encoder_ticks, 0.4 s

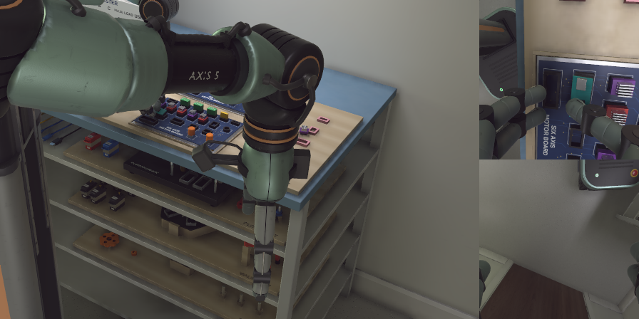R joints -24 88 132 71 -74 -46, 325 -372 1069, 0 0 -100, 0 100 0, 126, tips 0 -75 146, 12 74 147, -12 74 147. L joints -55 43 116 36 -58 -103, 118 355 839, -6 -10 -99, 48 87 -11, 18, tips 0 15 144, 12 -20 147, -12 -19 146. Torso joints 878. Base. Camera 266 -969 1584, 4 83 -55, 100 0 6
1770,3044,3551,2861,1210,1527,126,0,-75,146,12,74,147,-12,74,147,1425,2533,3365,2453,1390,882,18,0,15,144,12,-20,147,-12,-19,146,878,0,0,2048

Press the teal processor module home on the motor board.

1810,2967,3554,2834,1129,1506,126,0,-75,146,12,74,147,-12,74,147,1435,2519,3329,2468,1409,845,46,0,43,149,12,-20,147,-12,-19,146,876,0,0,2048
